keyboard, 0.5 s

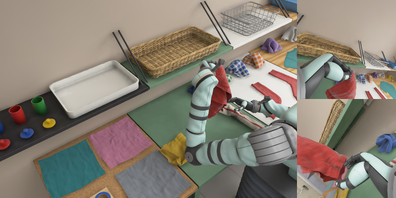R 369 863 946, -81 -12 -57, -58 0 82, 44, tips 13 11 104, 18 68 105, 4 68 105. L 259 600 914, 77 34 54, 58 0 -81, 0, tips 12 -35 104, 19 -40 105, 4 -37 103. Base. Camera 1028, -3 65 76, 100 4 0

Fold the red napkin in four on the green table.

L> a14 r1 w20 B -23 0 0.0
